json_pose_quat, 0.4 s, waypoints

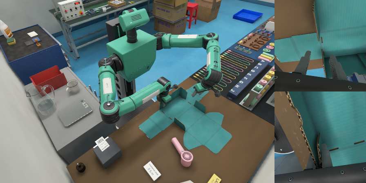R 451 -72 40, 1 6 -100, 99 -15 0, 7. L 583 110 118, -31 1 -95, -32 -94 9, 45. Base. Camera 912 -649 931, -55 42 -72, 65 76 -5
{"right": {"position": [0.451, -0.072, 0.040], "rotation": [0.021, -0.759, -0.650, -0.025], "gripper": 0.007}, "left": {"position": [0.583, 0.110, 0.118], "rotation": [0.022, 0.974, -0.167, -0.153], "gripper": 0.045}, "base": [0.000, 0.000, 0.000]}

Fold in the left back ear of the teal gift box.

{"right": {"position": [0.452, -0.071, 0.036], "rotation": [0.022, -0.761, -0.648, -0.024], "gripper": 0.000}, "left": {"position": [0.656, 0.109, 0.082], "rotation": [0.006, 0.952, -0.028, -0.304]}}
